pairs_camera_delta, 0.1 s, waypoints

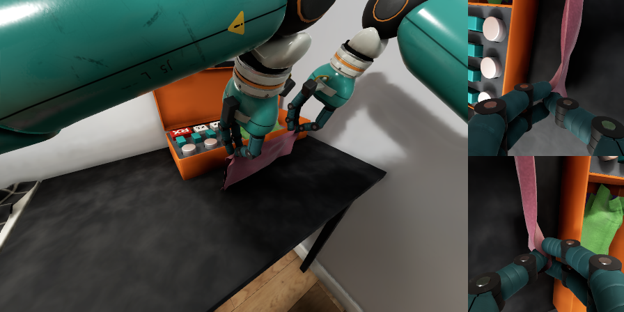R 160 -78 401, -26 54 80, -54 -77 34, 0, tips 0 -6 146, 12 4 147, -12 4 147. L 5 -17 310, -15 48 87, 57 76 -32, 0, tips 0 7 147, 12 -3 148, -12 -3 147. Base. Head -15 35. Camera 296, 0 -82 -58

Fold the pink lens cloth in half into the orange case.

R: position x=-1 y=+0 z=-1 rotation rx=+0.1 ry=+0.0 rz=+0.0 thumb thumb_x=+0 thumb_y=+18 thumb_z=-10 index index_x=+0 index_y=-14 index_z=-7 middle middle_x=+0 middle_y=-14 middle_z=-7 | L: position x=-1 y=+0 z=-1 rotation rx=-0.8 ry=+0.3 rz=+0.0 thumb thumb_x=+0 thumb_y=-19 thumb_z=-10 index index_x=+0 index_y=+15 index_z=-8 middle middle_x=+0 middle_y=+14 middle_z=-7 | base forward=+16 left=-28 turn_left=-1.3 | head pan=+0.4 tilt=-0.2
